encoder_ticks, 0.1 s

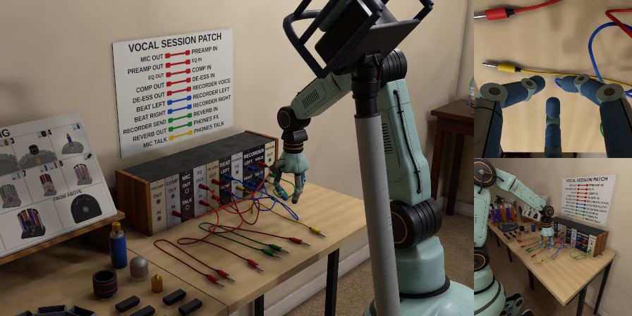R joints 9 1 116 2 51 20, 373 -61 97, 0 -1 -100, 87 -50 0, 22, tips 0 -19 146, 16 10 146, -17 10 146. Torso joints 131. Base. Camera -597 1187 782, 65 -68 -33, -72 -69 0
2153,2060,3366,2068,2633,2271,22,0,-19,146,16,10,146,-17,10,146,131,0,0,2048

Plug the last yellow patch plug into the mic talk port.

2165,2045,3437,2073,2581,2514,22,0,-19,147,16,9,146,-16,10,146,131,0,0,2048
